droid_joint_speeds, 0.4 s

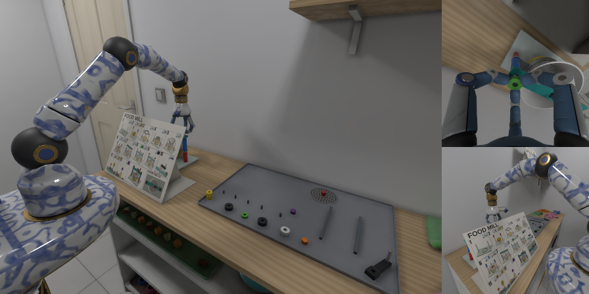R joints 7 42 21 74 -16 67 -77, 616 44 171, 0 -1 -100, -2 100 -1, 20, tips 0 -19 131, 15 9 131, -16 9 131. Torso joints 579. Base. Camera -93 -669 504, 76 53 -38, 57 -82 0

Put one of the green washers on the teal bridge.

[0.00, 0.02, -0.01, 0.03, -0.01, -0.05, 0.01, 0.96, 0.000, 0.000, 0.000, 0.000, 0.000, 0.000, 0.000, 0.000, 0.000, 0.000, 0.000, 0.000, 0.000]
